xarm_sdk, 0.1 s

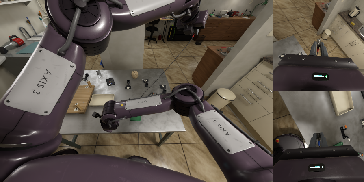R 348 230 92, 36 31 -88, 93 -11 34, 12. L 728 -172 526, 64 -52 -57, -47 -85 25, 12. Base. Head 12 49. Camera 133 15 683, 64 13 -75, 20 -98 0
right.set_servo_cartesian([348.3, 229.8, 92.3, 158.8, -19.1, 90.5])
right.set_gripper_position(96)
left.set_servo_cartesian([727.9, -172.4, 526.1, 156.9, -51.4, -10.3])
left.set_gripper_position(96)
base.move(0.0, 0.0, 0.0)
head.move(11.5, 48.6)

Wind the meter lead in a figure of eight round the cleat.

right.set_servo_cartesian([358.1, 226.7, 82.7, 161.2, -21.6, 81.6])
right.set_gripper_position(0)
left.set_servo_cartesian([735.1, -149.3, 525.5, 156.6, -50.8, -8.1])
left.set_gripper_position(3)
